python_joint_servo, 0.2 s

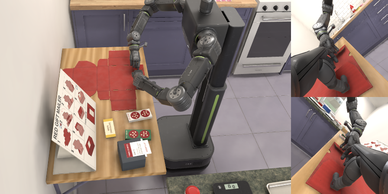R joints 57 51 -90 109 111 -30 -63, 388 -52 17, 0 33 -94, 0 94 33, 26, tips 13 12 91, 13 65 91, 5 36 63, -8 34 56, -18 33 50. L joints 57 52 -91 110 112 -29 -63, 388 51 18, 0 -33 -94, -1 94 -33, 26, tips 15 -12 91, 13 -65 91, 5 -37 62, -8 -34 56, -18 -32 50. Torso joints 820. Base. Camera 565 1305 1200, -12 -68 -72, -99 12 5
right.servo_j([0.993, 0.897, -1.576, 1.908, 1.946, -0.522, -1.095])
right.gripper.move(0.026)
right.move_thumb(0.013, 0.012, 0.091)
right.move_index(0.013, 0.065, 0.091)
right.move_middle(0.005, 0.036, 0.063)
right.move_ring(-0.008, 0.034, 0.056)
right.move_little(-0.018, 0.033, 0.050)
left.servo_j([0.994, 0.900, -1.581, 1.913, 1.946, -0.509, -1.094])
left.gripper.move(0.026)
left.move_thumb(0.015, -0.012, 0.091)
left.move_index(0.013, -0.065, 0.091)
left.move_middle(0.005, -0.037, 0.062)
left.move_ring(-0.008, -0.034, 0.056)
left.move_little(-0.018, -0.032, 0.050)
torso.move(0.820)
base.move(0.000, 0.000, 0.000)

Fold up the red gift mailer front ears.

right.servo_j([1.144, 0.968, -1.630, 2.014, 1.856, -0.581, -0.910])
right.move_middle(0.006, 0.036, 0.063)
right.move_ring(-0.008, 0.034, 0.055)
left.servo_j([1.137, 0.968, -1.624, 2.016, 1.842, -0.577, -0.895])
left.gripper.move(0.025)
left.move_thumb(0.015, -0.013, 0.090)
left.move_index(0.013, -0.066, 0.091)
left.move_middle(0.005, -0.036, 0.063)
